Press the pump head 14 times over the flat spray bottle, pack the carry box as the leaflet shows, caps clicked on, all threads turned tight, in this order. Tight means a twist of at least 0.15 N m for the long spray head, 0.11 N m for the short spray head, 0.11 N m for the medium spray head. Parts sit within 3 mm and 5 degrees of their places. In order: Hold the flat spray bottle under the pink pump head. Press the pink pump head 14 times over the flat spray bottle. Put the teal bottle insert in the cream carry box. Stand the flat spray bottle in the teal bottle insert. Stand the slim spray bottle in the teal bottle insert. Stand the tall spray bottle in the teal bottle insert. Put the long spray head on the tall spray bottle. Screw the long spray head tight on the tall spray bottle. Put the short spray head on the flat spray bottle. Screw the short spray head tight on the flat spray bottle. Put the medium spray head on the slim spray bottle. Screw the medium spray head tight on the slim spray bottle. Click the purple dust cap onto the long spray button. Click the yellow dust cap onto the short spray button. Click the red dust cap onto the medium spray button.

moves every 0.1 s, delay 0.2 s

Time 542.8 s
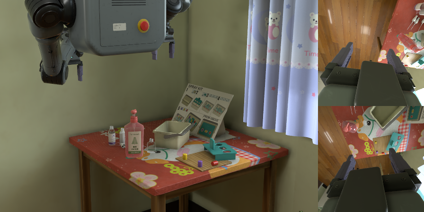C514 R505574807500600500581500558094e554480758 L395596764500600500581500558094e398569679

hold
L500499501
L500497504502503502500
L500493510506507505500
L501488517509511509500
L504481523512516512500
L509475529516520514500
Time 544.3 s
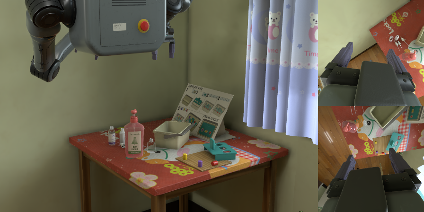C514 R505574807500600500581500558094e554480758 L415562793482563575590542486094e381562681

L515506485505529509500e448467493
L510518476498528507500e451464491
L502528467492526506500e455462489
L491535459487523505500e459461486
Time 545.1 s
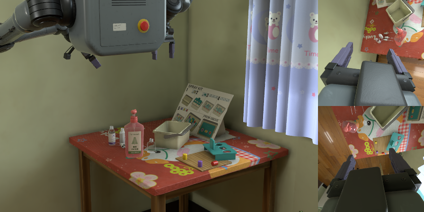C514 R505574807500600500581500558094e554480758 L421573774529564571548554431094e346535673

L463523443477504501500e479469479
L465517447478501500500e483472480
L468512452481499499500e487476483
L474507459483498499500e490481485
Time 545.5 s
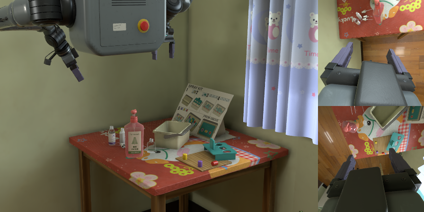C514 R505574807500600500581500558094e554480758 L404587746534586538537525411094e333518661

L479504467486498499500e493486488
L485501476490498499500e495490492
L491501485494499500500e497493496
hold
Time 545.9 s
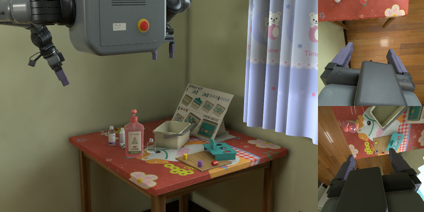C514 R505574807500600500581500558094e554479758 L393590729535592518539503408094e329511655

hold
L500499501
hold
hold
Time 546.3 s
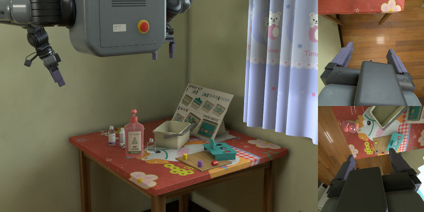C514 R505574807500600500581500558094e554480758 L392590727535592515540500408094e329510655

L500500500
R501500500500499500500
R503501499500498501500
R504502499500496501500
R506503498500495501500e505500497
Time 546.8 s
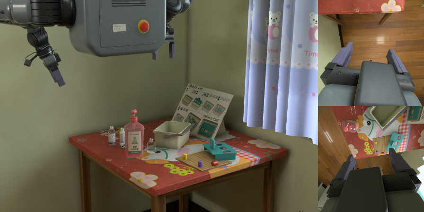C514 R505574807499600500580500560094e555481758 L392590727535592515540500408094e329510655

R507503498500493502500
R507504497500491502500
R508506496499490502500
R508507495499489503500
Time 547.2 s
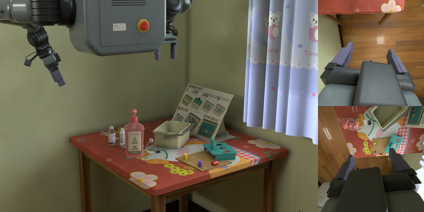C514 R508576806497600500573502568094e558482756 L392590727535592515540500408094e329510655

R507508494500487504500e513509492
R506511493500485504500e513510492
R504512492500484505500e514515492
R501514490500482506500e514518492
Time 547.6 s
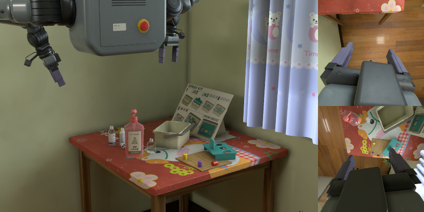C514 R511579804492600498561506579094e562485754 L392590726535592515540500408094e329510655

R498515488501480506500e513518492
R494517487501478507500e510520494
R490518486501476508500e509523495
R485519485502474509500e507525496
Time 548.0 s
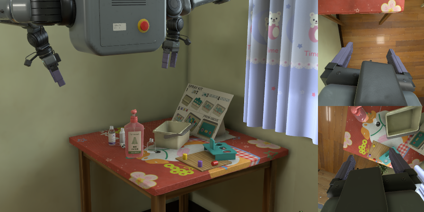C514 R510586798483598495530510595094e569495750 L392590726535592515540500408094e329510655

R479519484503472510500e506526498
R474519482504471511500e504529499
R469517481505469512500
R462516480507467513500e496530503
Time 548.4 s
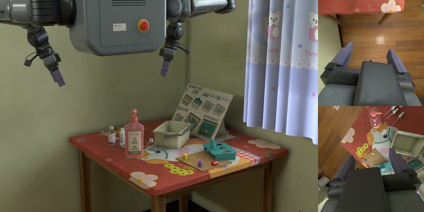C514 R503593792473596490493508599094e571503749 L392590726535592515540500408094e329510655

R457515479508465514500e491524507
R452511478510462515500e488526508
R449508475511462516500e485526510
R448505474512461516500e481525512
